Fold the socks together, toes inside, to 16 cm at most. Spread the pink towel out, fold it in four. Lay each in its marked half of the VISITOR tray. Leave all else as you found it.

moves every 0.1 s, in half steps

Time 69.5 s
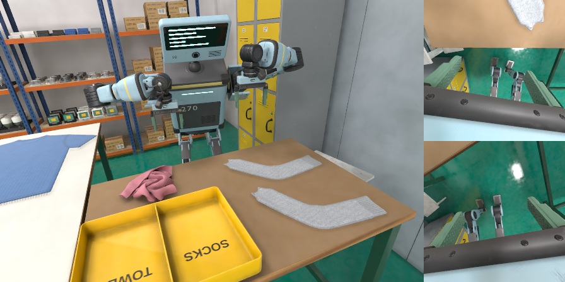C526 R442603501500600500401500487110e366560507 L536579498500600500401500487110e594540547

hold
R500494500e504514496 L499494501e502524486
R500478500e511528491 L499478501e502554464
R500466500e515528489 L500466500e496562456
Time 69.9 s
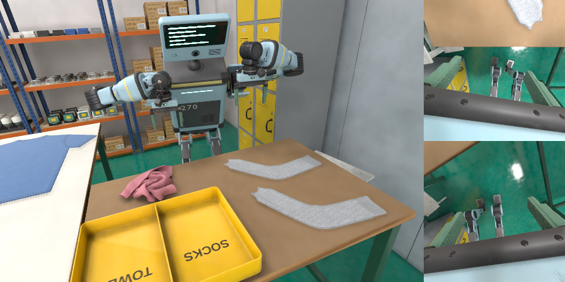C526 R442599501500600500401500487110e367563506 L536575499500600500401500487110e594545544

R501462499e518522492 L501462499e487550461
R500470500e518518495 L500472500e489520476
R500482500e514522496 L500484500
Re511522497 L500498500
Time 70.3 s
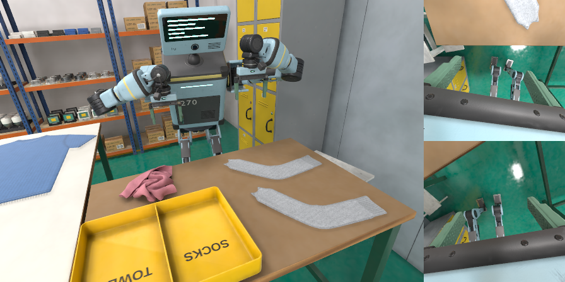C526 R442594501500600500401500487110e370567505 L536570499500600500401500487110e592550539

hold
hold
hold
R500500500 L500500500
B504502502
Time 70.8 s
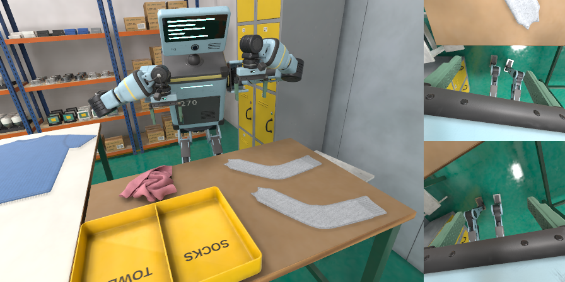C526 R442594501500600500401500487110e371569505 L536570498500600500401500487110e592551538

B512508508
B523515514
B534522521
B543528526
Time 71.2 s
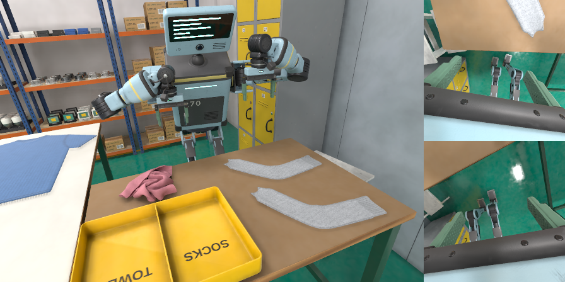C526 R453594493500600500401500484110e382569493 L547570494500600499401500484110e601551535

B549532530
B553535532
B553535532
B551534531
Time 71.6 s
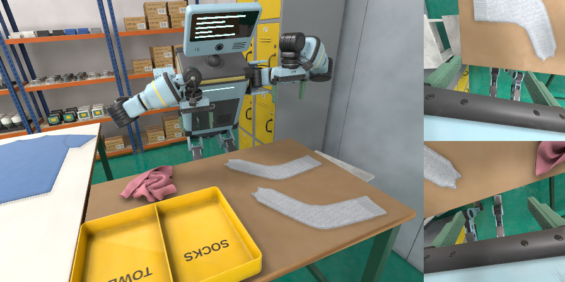C526 R481594471500600500403500475110e410569466 L575571481500600500403500474110e625551528

B547531529
B541527526
B532521521
B523515514
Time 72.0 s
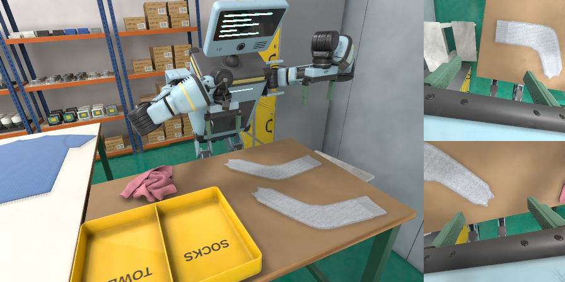C526 R507594456500600501406500467110e436569446 L599571473500600500406500467110e645551525

L496496504500500500500 B512508507
hold
L494498503
hold
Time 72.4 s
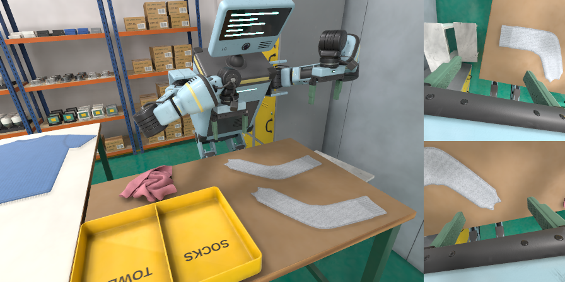C526 R510594455500600500406500466110e440569443 L603570473500600500406499466110e648551524

hold
hold
hold
hold
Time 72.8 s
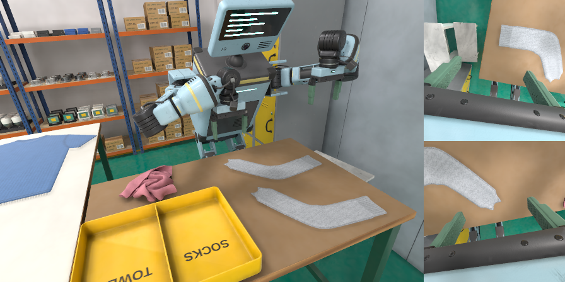C526 R510594455500600500406500466110e440569443 L603571473500600500406500466110e648551524

R509512484500514500460e497492500 L503512481497500500460e499496501
R521526465499530499460e497484500 L508528459493502499460e497490500
R537544442500550497460e501472499 L515548430489504498460e494482495
R549558423501566496460e514474496 L521560408484504497460e491486489
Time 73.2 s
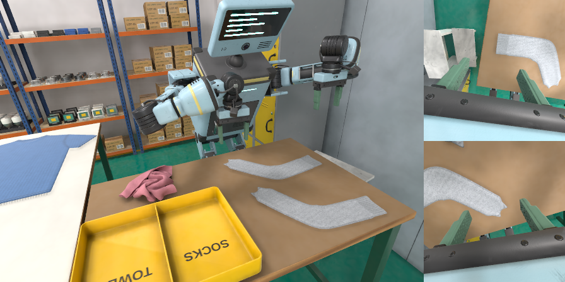C526 R515600448501600500401501486079e440566443 L604576465500600496406499467077e648549524

R553566408498576496466e529498494 L525568395483504495460e485506478
R556570405498578496500e542522492 L524572393481504497473e481526464
R556570408498578496500e549534493 L523574391481504497500e481536458
R554566414497574494500e554530495 L523572391481504497500e475536459
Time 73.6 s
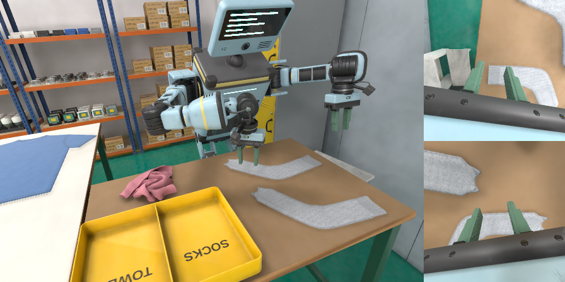C526 R526614428503600499409503542045e449568441 L609591442502599483405497470036e644552517

R542552433496558496500 L523574391481504497500
R529536453497540497500 L523574391481504497500
R516516477499520499500 L522574393481506497500
L522572393480506495500
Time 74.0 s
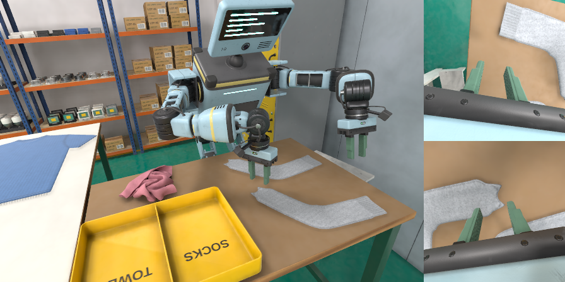C526 R533622417503600497427505568045e457572441 L614606419503596471404495474036e636561507

L523572394480504495500
L521568400483504495500
L515554421486502498500
L509536446490502499500
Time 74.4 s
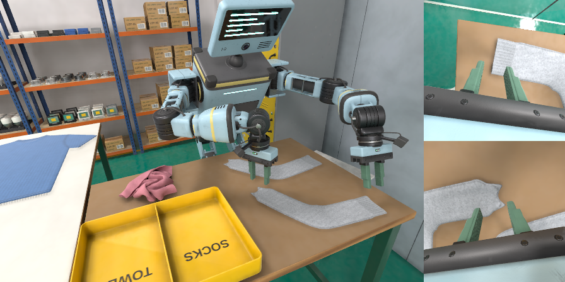C526 R533622417503600496427505568045e456572441 L618620398505592460403495477036e622569497

L507518471
L501506490
hold
L500500500499500499500
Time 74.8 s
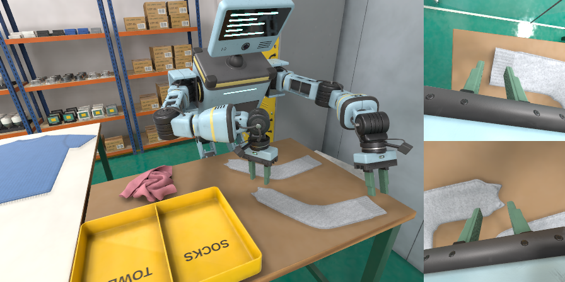C526 R533622417503600496427505568045e456572441 L619622394505591458403495478036e618570494

hold
hold
R501512499 L499510499
R501524499 L496522496
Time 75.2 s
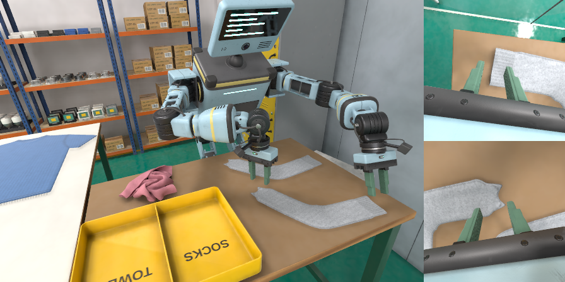C526 R533623417504600496427505568045e457572441 L619623394505591458403495478036e618571494

R501540499 L493538493
R500548497 L493546493
R499544499 L493542496
R500530500 L496528496
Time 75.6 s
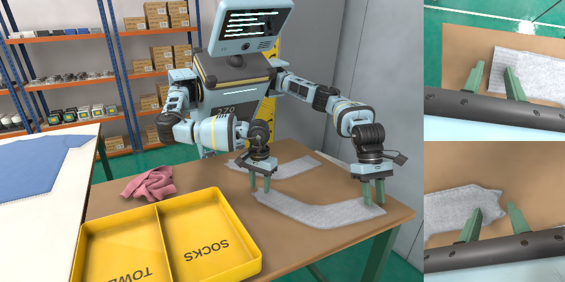C526 R533632417503600496427505568045e457577441 L618631393505591458403495478036e615575493

R500516500
R501506499
hold
hold
R505506494 L491510498
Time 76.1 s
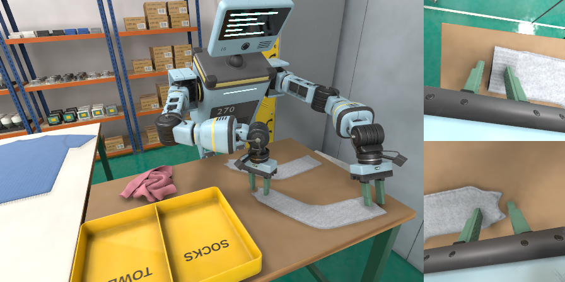C526 R533634417503600496427505568045e457578441 L618631393505590457403495478036e614575493

R509508490501500499460 L487506496501500501464
R513508485500500497460 L486504495
R515508484499500499460 L488506495
R512508487500500500490 L493506496
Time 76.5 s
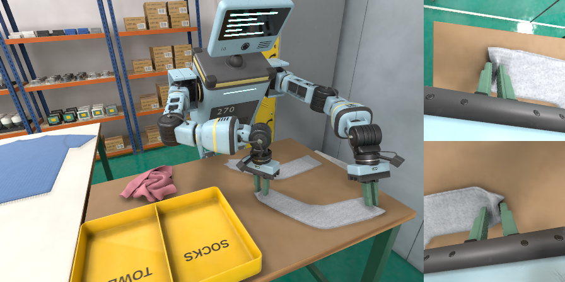C526 R535634415504600496427506568014e459578441 L614631392504590457403494478004e613575492

R508508491500500500493 L496506499
L496506499
R503508497500500500491
R500510500500500503495
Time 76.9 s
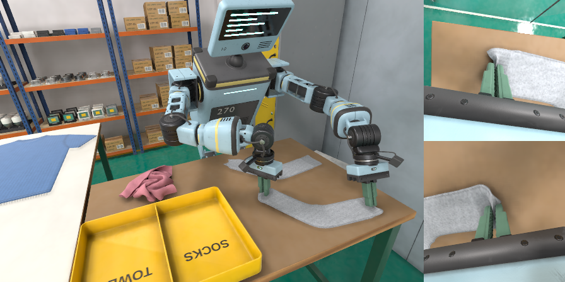C526 R536634414505600496427506568008e461578441 L614631392505590458403495477003e612575492

hold
R499510499501500501500
hold
hold
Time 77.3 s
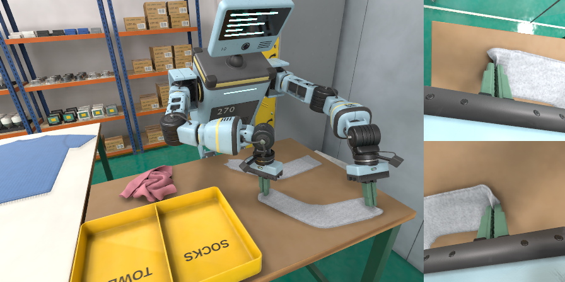C526 R537634414504600496427506568003e461578441 L614631392505590458403495477003e612575492

hold
R495494506e493490499 L496490507
R492476515e489480498 L492472517
R487448523 L489446533501498501500
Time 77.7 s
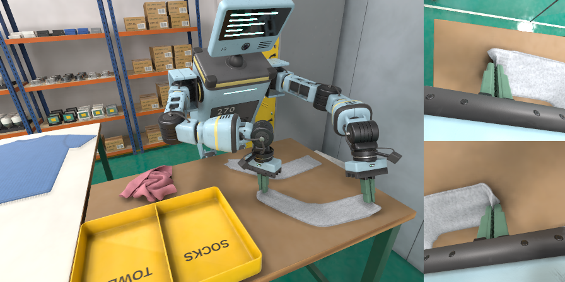C526 R535630416504600496427505568003e460576441 L613627394505591458403495477003e616574493

R479428532500496500500 L483430549504496504500
R461430535497490497500 L469434569513492509500
R445446534497484494500 L452446583522488514500
R435456533497482494500 L440454594526484519500
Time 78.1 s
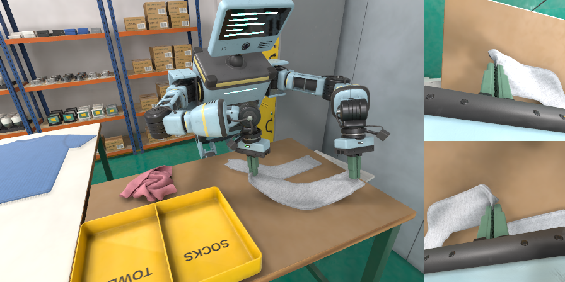C526 R526617423507600494422509562003e449571441 L605615410501595468405491470003e628566500

R431464537497480494500 L438460601529482521500
R443474551497482494500e426488516 L449472605529484521500
R459486566497486494500e439492517 L463486607525490520500e541494535
R480502582495492493500e461502513 L481502607521496519500
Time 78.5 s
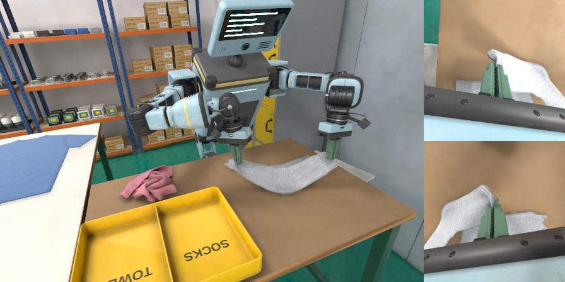C526 R516612435513599492416515552003e433569445 L596610432490598485410484459003e636564507

R496516594497496492500e478512510 L497514605515500516500
R503532595498498490500e488522508 L503532595508500515500
R504542585498500490500e492528506 L504542585504500514500
R504552573499500489500e489532506 L504550576499502513500
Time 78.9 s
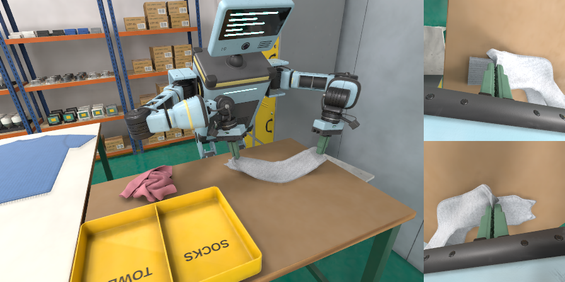C526 R516619454520597489417523551003e430573446 L596617452480597490412477459003e647568521

R503554565504498487500 L502554566498502511500
R503552559505496486500 L503554559498500509500
R503548551505496488500 L503548551498500509500
R500538538504498490500 L502536540497500506500
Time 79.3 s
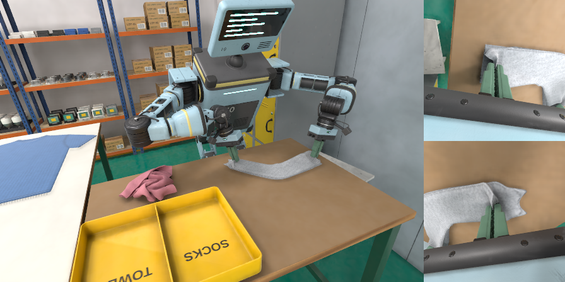C526 R517630466529595493418528550003e427581449 L597628464473596488413470460003e654574534

R501524525501498493500 L501524525499500504500
R501512511501498496500 L499512513
R500504503
hold
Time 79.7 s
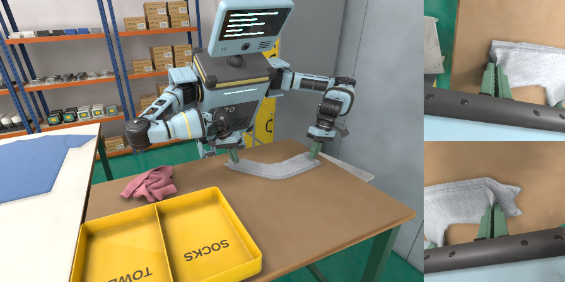C526 R517632468532595494418530549003e425584450 L597630467472595487414469460003e655576537

R500500500
R500500500500500500522 L503500500500500500522
hold
L500500500
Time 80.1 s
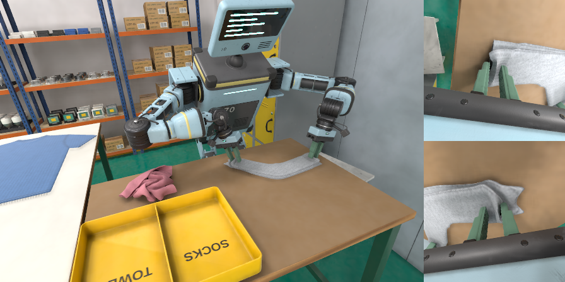C526 R517632468532595494419531549024e425584450 L597630467472595487414469460024e655576537

hold
R496502502503500503540 L499498499501500499523
R492488500509500511540 L501488496504500490500
R483476501518498519533 L504476490509500478500
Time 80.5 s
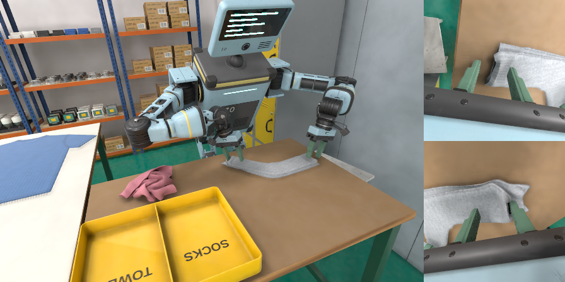C526 R516630468527596498417525550060e426582449 L597628466477597489412474459048e655575536

R482464499521498522500 L501470487511500473500
R483462498521498522500 L502472489513498474500
R490476499513500512500 L503482494508498483500
R497490500504500504500 L501494499503500494500
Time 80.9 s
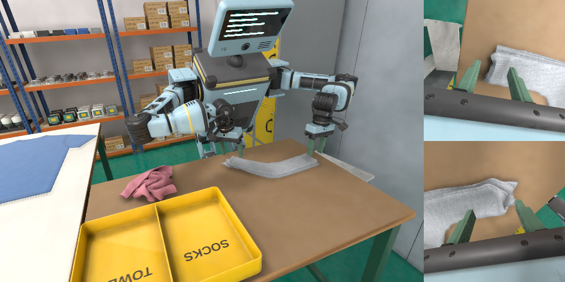C526 R513624468516598510415509552070e429577447 L598623464492600496410491457048e651570526

hold
hold
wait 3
L499502499
hold
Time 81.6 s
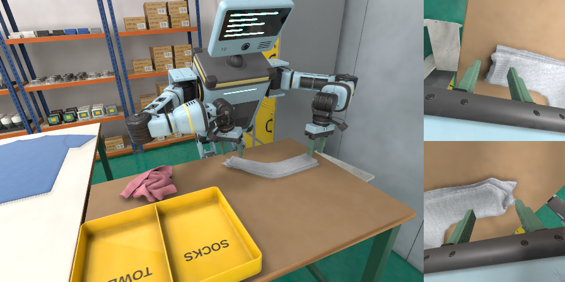C526 R513623468516598510415509551070e429577447 L598624464492600496410491457048e651570526

hold
hold
R499510501 L497508503
R496522502 L493518505
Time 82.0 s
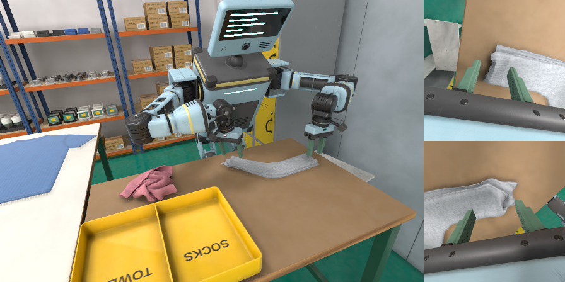C526 R513625468516598510415509551070e429578447 L597625464492600496410491457048e651571526

R492534503 L489530506
R490542505e488514508 L486536506e497510497
R490538505 L487534505
R496526502 L490524502
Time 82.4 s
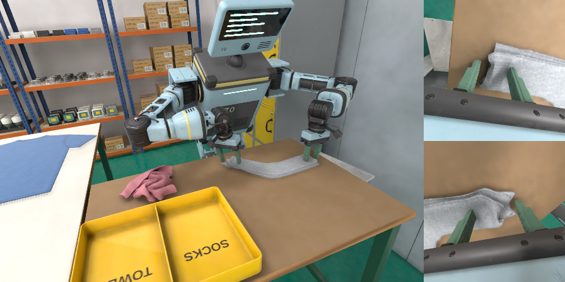C526 R511633469516598510415509551070e427581449 L595632465492600496410491457048e650573525

R506514497 L489512501
R515510492500500500460 L488504495500500500460
R522510488500500497460 L485504492500500500460
R529508483498500496460 L487504491500500500460
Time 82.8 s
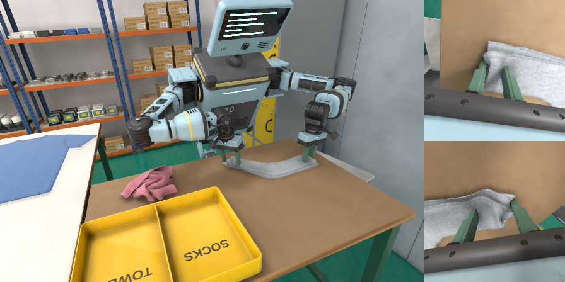C526 R513633468514598511414507551049e429581448 L591632465492600496410491458021e649574523

R530508482498500496460 L490504493500500500490
R525508485498500496490 L493504493500500500493
R514508491500500497490
R506508497501500499490
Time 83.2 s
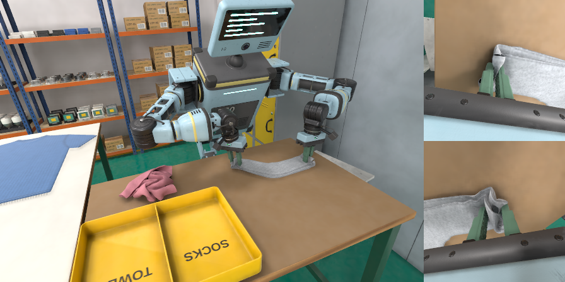C526 R517633465516598510414509551017e432582447 L590632464492600495410491457006e648574522

R501508499500502500490
R496510502501500501494
R497508500501500501493 L499506499501500499490
hold
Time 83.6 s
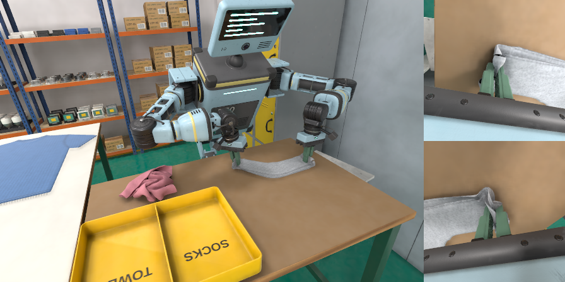C526 R517633465517598509415509551007e432582447 L590632464492600496410491457005e647574521

hold
L500506500
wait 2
R504494498499492504500 L500504500499500504500
R515476495499482507500 L500504500496500510500
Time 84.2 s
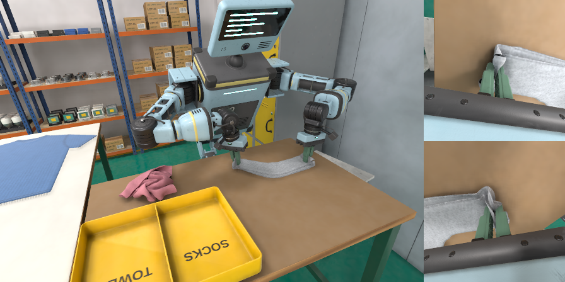C526 R518632465514598510412508548007e433582446 L590632464490599495410489457005e648574522

R535450488496472510500 L500502500494500516500
R552432485494462513500 L500500500491500519500
R570434480492458515500e609448475 L500500500490500523500
R579446475494458516500e620450484 L500498500490500523500
